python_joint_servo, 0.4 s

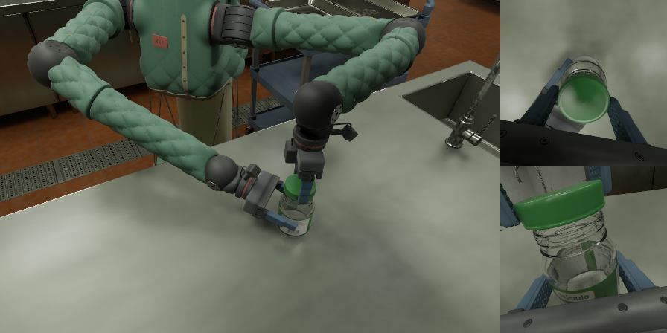R joints 97 -11 -112 76 -62 -9 -15, 720 566 57, 15 97 -21, 99 -15 0, 81. L joints 125 71 -118 100 101 -94 132, 718 561 149, 0 0 -100, 96 27 0, 71. Torso joints 470. Camera 1266 564 700, -71 -16 -69, -25 97 4
right.servo_j([1.701, -0.192, -1.946, 1.332, -1.074, -0.157, -0.263])
right.gripper.move(0.081)
left.servo_j([2.186, 1.245, -2.052, 1.749, 1.765, -1.636, 2.305])
left.gripper.move(0.071)
torso.move(0.470)

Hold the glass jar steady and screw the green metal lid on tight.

right.servo_j([1.698, -0.192, -1.946, 1.331, -1.075, -0.154, -0.263])
right.gripper.move(0.071)
left.servo_j([2.189, 1.246, -2.078, 1.755, 1.761, -1.614, 2.305])
left.gripper.move(0.061)
torso.move(0.471)
